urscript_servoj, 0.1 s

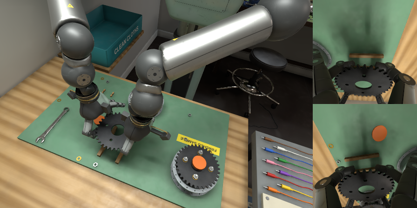R joints 98 29 -118 82 -62 15 -31, 595 -174 94, -3 12 -99, -100 6 4, 44, tips 0 -31 129, 23 103 129, 0 30 131, -23 102 129. L joints 95 -3 -119 61 -59 23 -25, 603 -55 91, -4 -16 -99, 100 -8 -3, 44, tips 0 32 129, 23 -102 130, 0 -30 130, -23 -103 129. Torso joints 761. Base. Camera 869 65 626, -64 -15 -76, -34 94 10
servoj([1.7159, 0.4985, -2.0621, 1.4357, -1.0812, 0.2705, -0.5419]) # right
rq_move(167) # right
set_thumb([0.000, -0.031, 0.129]) # right
set_index([0.023, 0.103, 0.129]) # right
set_middle([0.000, 0.030, 0.131]) # right
set_ring([-0.023, 0.102, 0.129]) # right
servoj([1.6627, -0.0439, -2.0695, 1.0669, -1.0212, 0.4089, -0.4424]) # left
rq_move(167) # left
set_thumb([0.000, 0.032, 0.129]) # left
set_index([0.023, -0.102, 0.130]) # left
set_middle([0.000, -0.030, 0.130]) # left
set_ring([-0.023, -0.103, 0.129]) # left
set_torso([0.761])
set_base([0.000, 0.000, 0.0000])

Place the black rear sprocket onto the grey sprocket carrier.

servoj([1.7499, 0.5499, -2.0466, 1.5679, -1.0971, 0.2361, -0.4768]) # right
rq_move(170) # right
set_thumb([0.000, -0.031, 0.130]) # right
set_index([0.023, 0.102, 0.129]) # right
servoj([1.6923, 0.0190, -2.0193, 1.2247, -1.0424, 0.3459, -0.3745]) # left
rq_move(170) # left
set_thumb([0.000, 0.031, 0.129]) # left
set_index([0.023, -0.103, 0.129]) # left
set_middle([0.000, -0.028, 0.130]) # left
set_base([0.000, 0.000, 0.0003])
